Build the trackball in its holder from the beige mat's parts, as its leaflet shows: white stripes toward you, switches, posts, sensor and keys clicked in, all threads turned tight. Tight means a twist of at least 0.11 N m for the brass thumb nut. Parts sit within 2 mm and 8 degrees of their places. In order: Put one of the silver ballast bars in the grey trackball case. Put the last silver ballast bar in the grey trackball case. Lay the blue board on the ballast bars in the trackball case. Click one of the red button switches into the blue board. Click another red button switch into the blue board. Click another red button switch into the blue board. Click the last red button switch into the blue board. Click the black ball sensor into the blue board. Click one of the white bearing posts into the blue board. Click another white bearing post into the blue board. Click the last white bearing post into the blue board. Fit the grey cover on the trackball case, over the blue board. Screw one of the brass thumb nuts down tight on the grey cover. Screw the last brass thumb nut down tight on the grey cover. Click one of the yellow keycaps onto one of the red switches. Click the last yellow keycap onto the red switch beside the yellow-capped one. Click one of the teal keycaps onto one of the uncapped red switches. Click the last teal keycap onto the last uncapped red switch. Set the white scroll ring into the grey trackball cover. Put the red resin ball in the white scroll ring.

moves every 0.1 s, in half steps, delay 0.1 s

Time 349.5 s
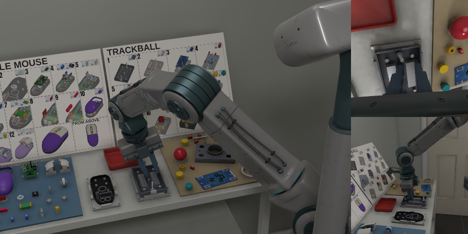C532 R481749574526596502593474525020e507648509

R497454500
R510462499499498501500
R543476499498496507500
R578488499497494511500
R602496498495492515500
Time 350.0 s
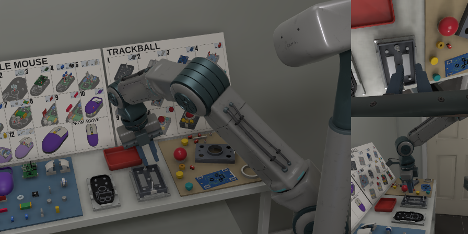C532 R483739574524597502593476527020e513642507

R606500497497490517529
R608502496497488517500e579450500
R608502496497488517500e578456502
R605502498497490517500
R596506498498492515500
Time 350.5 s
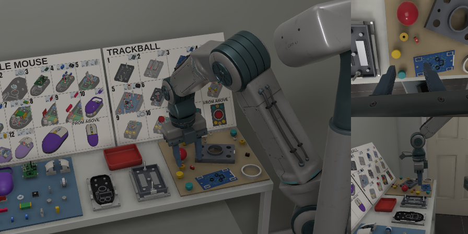C532 R510739572509600501593491536049e533628507

R572522499500494511500
R545538499498496507500
R521538499
R510528499
R503514500
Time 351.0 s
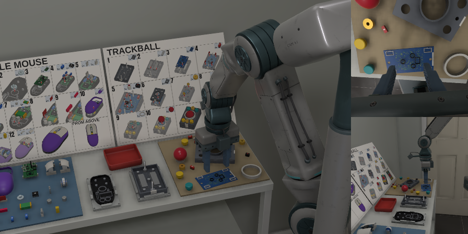C532 R526746572500600499592500540049e542625511

hold
hold
hold
R499508501
R499516501
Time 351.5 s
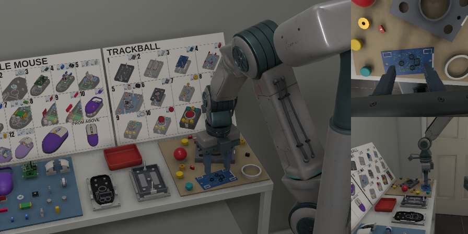C532 R527747572500600500592500540049e541626512

R499526501
R500530500
R500526500
R500518500
hold
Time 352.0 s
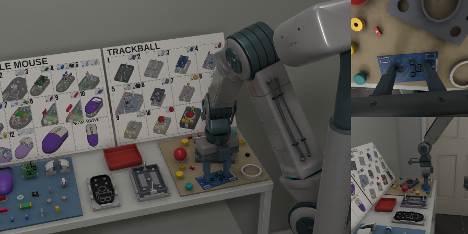C532 R526754572500600500592500540049e538628516

hold
R500502500500500500460
R500502500500500500460
R500502500500500500460
R500502500500500500490
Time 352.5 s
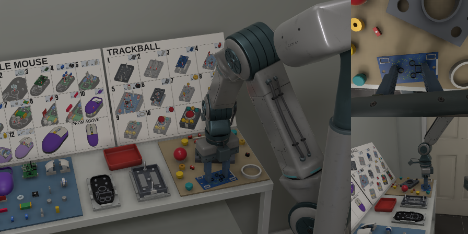C532 R526754572500600500592500540042e538629516

R500502500500500500490
R500502500500500500490
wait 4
R499488499
R496472498500504500500
R479456498500522500500
R461452496500542500500
R442464496500558500500
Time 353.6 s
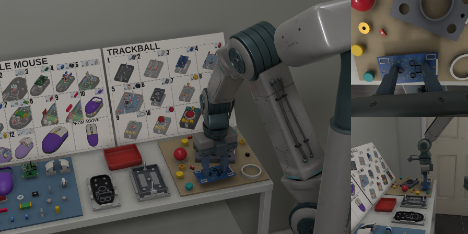C532 R524748572500600500595500530042e539627513

R434480496500570500500
R429492494500574500500e447520475
R428494493500576500500
R428492493500576500500
R429492494500576500500
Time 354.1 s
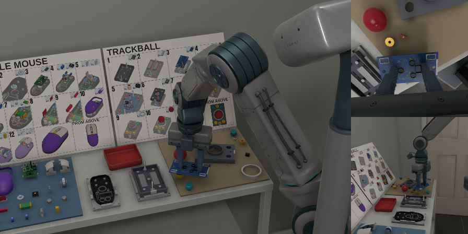C532 R506743571500600500595500468042e529630506

R429492494500576500500
R428492493500574500500
R431492493500574500500
R434492493501572501500
R444494495501562501500
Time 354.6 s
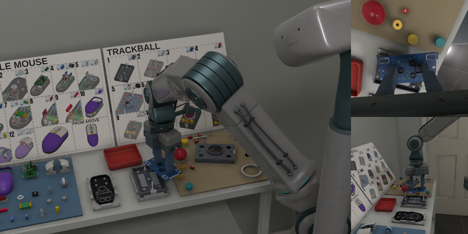C532 R488741569501600500554499416042e517637500

R453496497500548500500e465528483
R472502499500530500500e474522489
R486508499500516500500
R496508498
hold
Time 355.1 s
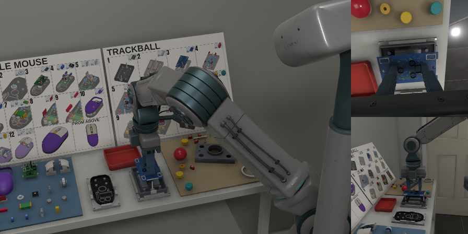C532 R479741569500600500526500403042e509643496

hold
hold
R501504501
R501508501
R500510500
R500510500
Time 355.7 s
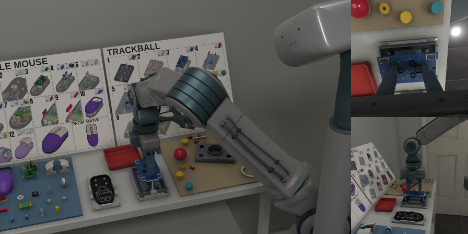C532 R479743569500600500526500403042e509643496

hold
hold
hold
R500510500
R500520500
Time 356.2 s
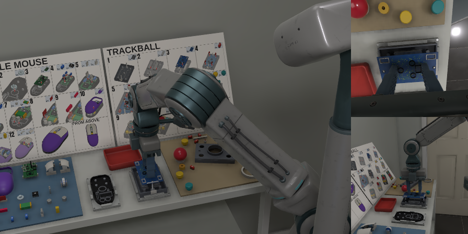C532 R479744569500600500526500403042e508644496

R500526500
R500526500
R500522500
R500514500
R500506500
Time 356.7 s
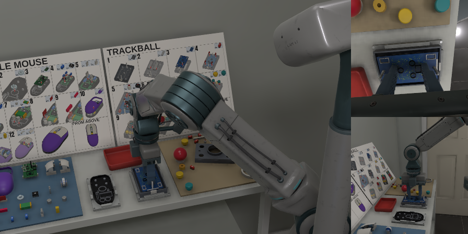C532 R479750569500600500526500403042e506646498

hold
hold
R500500500
R500500500500500500510
R500500500500500500505
R500496500
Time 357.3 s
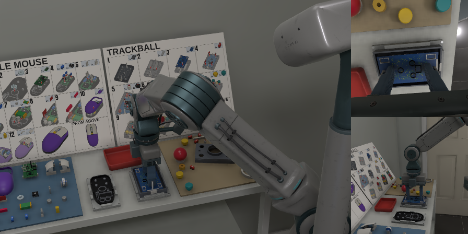C532 R479750569500600500526500403052e506646498

R500484500
R501468501500498500500
R508448503500486500500
R517440509500468500500
R529458517500442500500
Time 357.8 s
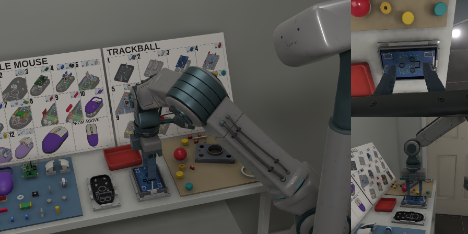C532 R480743569500600500532500405047e509643497

R539486521500422500500
R543500523499412499500
R544500522500412500468e533482532
R544500522499412501500
R543502523500412500500
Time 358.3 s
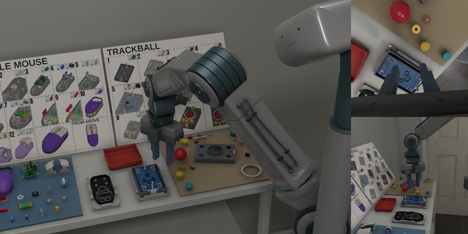C532 R490739574500600500586500449021e519636503

R543500523500410500500
R543500523500410500500
R543500523500412500500
R543502523500412500500
R542502521500414500500
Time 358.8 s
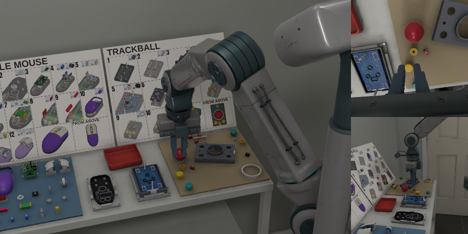C532 R501739580500600500597500526015e529632512

R540504520500420500500
R531520515500440500500
R521536511500460500500
R510540505500480500500e488514517
R504528502500492500500
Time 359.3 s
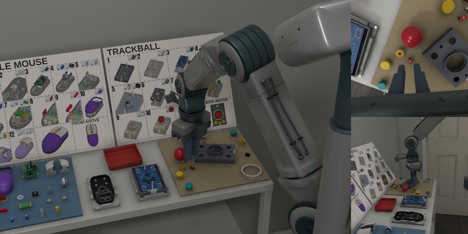C532 R509745584500600500569500572015e535631519

R500514500
hold
hold
hold
R500512500
R500526500500502500500
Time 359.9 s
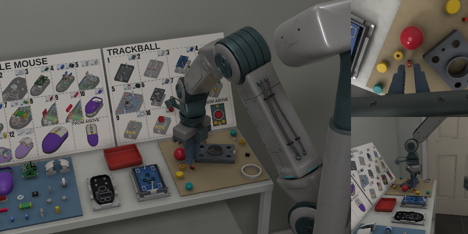C532 R510747584500600500568500573015e533633520

R500532500
R500524500
R501514499
hold
hold
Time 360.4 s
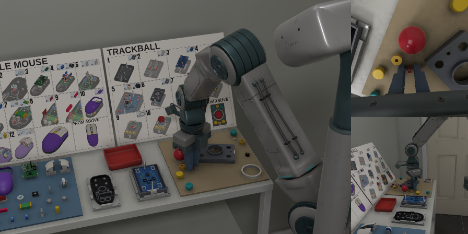C532 R510753584500600500568500573015e531635523

hold
R500500500500500500493
hold
hold
hold
R500500500500500500494
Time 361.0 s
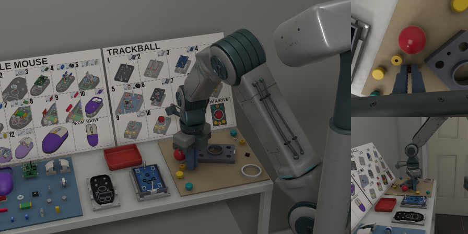C532 R510753584500600500568500573006e531635523

hold
hold
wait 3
R500486500
R499472499
R492448494500504500500
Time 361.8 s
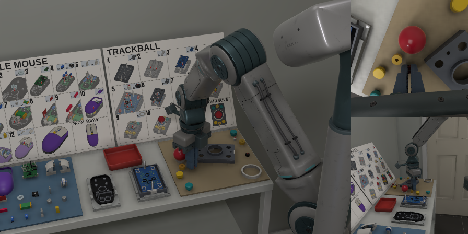C532 R509752584500600500568500573005e531635522

R484436485500510500500
R460446469500520500500
R438470451500528500500
R427488442499534499500
R425494439499536499500
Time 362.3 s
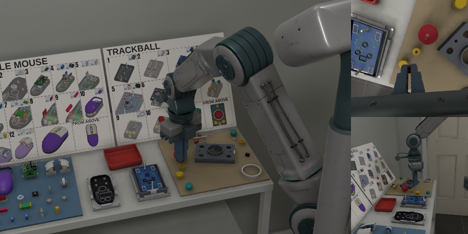C532 R500740577500600500579500561005e533630514

R426496441500536500500
R427498442500534500500e466508458
R431500444500532500500
R438506451500530500500
R457520466500522500500
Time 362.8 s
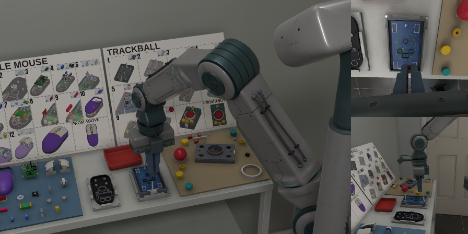C532 R481740562501600500594499534005e525632503

R474534481499514501500
R489534491
R497524497
R500510500
R500504500
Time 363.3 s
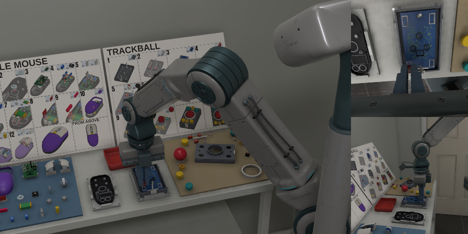C532 R476746558500600499597500526005e519635502

hold
hold
hold
R500506500
R500510500
R499514501
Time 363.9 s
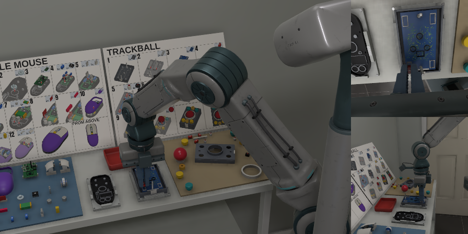C532 R476747558500600499597500526005e519636502

R499514501
R500512500
R500510500
R500508500
hold
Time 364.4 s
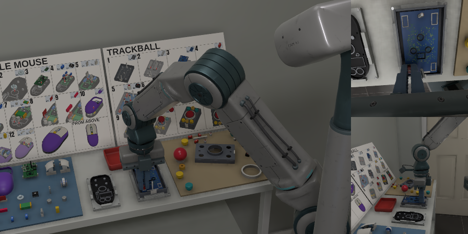C532 R476749558500600500597500526005e518637503

hold
R500504500
R500500500501500499510
R500500500501500499506
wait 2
R500496500
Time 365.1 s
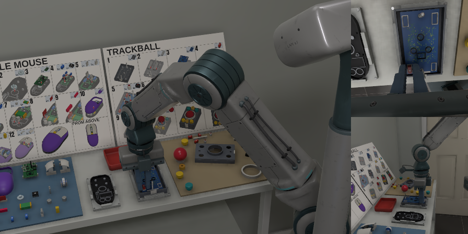C532 R476750558501600500597499526011e518637502

R500484500
R501468504
R511452520
R523448539500498500500
R540464567499496501500
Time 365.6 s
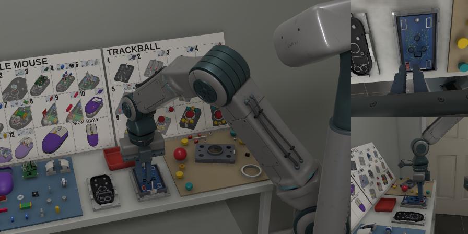C532 R477742561500600500597500526011e520635502

R552486588500494500500
R557500600500494500500
R557502600500494500504
R558502599500494500500e502520558
R558502599500494500500e502524558
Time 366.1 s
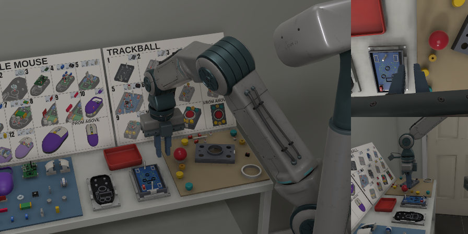C532 R491739583500600500595500531015e524635514

R556502598500494500500
R557500600500494500500
R557500600
R557500597501496501500
R554502594501494501500
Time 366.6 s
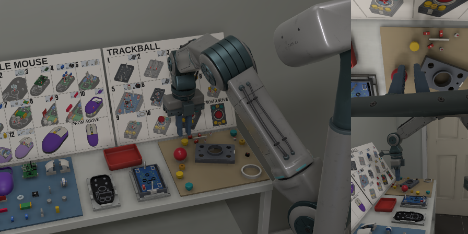C532 R506739609500600499594500535015e526642530

R550508587
R537524564501496499500
R524536541
R511536520
R504526507
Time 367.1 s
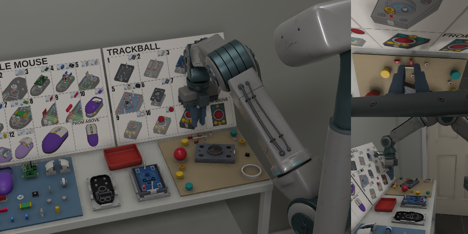C532 R516745626500600500592500539015e530652545

R500514500
hold
R500500500
hold
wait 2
R500514500
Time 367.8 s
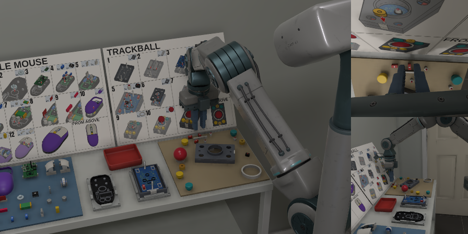C532 R516747626500600500592500539015e530653546

R499528499
R499532499499502501500
R500524500
R503514500
hold
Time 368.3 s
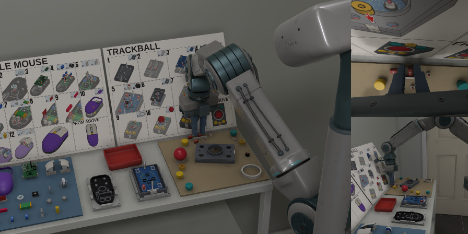C532 R516753626500600500593500538015e529655548

hold
hold
R500500500501500499493
hold
R500500500500500500500
R500500500
